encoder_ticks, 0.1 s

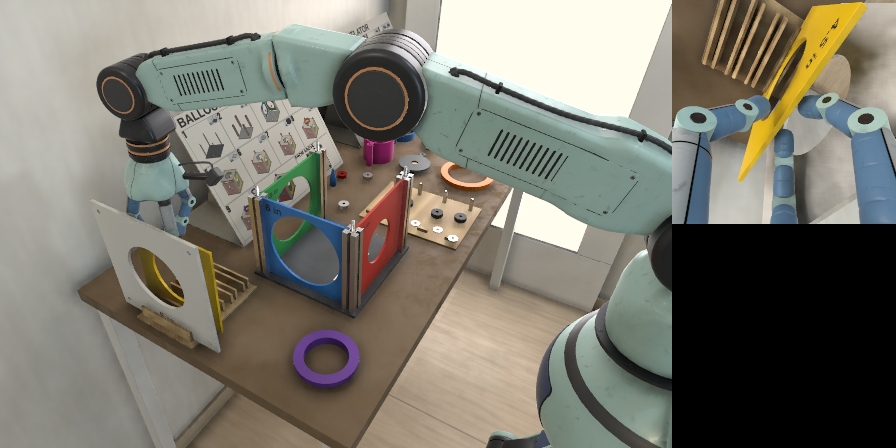R joints -12 59 37 1 76 -77, 665 155 183, 0 4 -100, 2 100 4, 27, tips 0 -22 147, 19 11 147, -19 11 147. Torso joints 280. Base. Camera 101 562 690, 41 -68 -60, -86 -51 0
1911,2722,2469,2057,2910,1168,27,0,-22,147,19,11,147,-19,11,147,280,0,0,2048

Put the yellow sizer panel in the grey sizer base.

1911,2722,2469,2057,2909,1168,13,0,-11,145,14,8,147,-14,8,147,280,0,0,2048
